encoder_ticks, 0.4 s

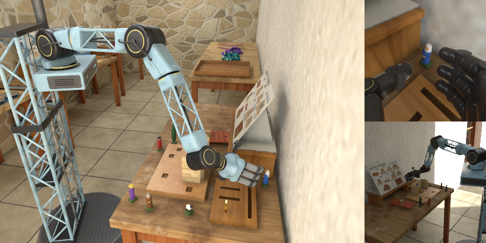R joints 36 80 -11 70 104 58 -55, 855 -435 107, 81 31 -50, 37 -93 3, 38, tips 0 -32 176, 30 29 178, 0 29 178, -30 30 178. Torso joints 748. Camera 485 -1308 789, 9 89 -45, 99 -11 -2
2456,2958,1923,2840,3235,2707,1428,38,0,-32,176,30,29,178,0,29,178,-30,30,178,748

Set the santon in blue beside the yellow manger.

2456,2960,1923,2838,3235,2707,1428,62,0,-53,181,30,50,182,0,50,182,-30,60,182,748
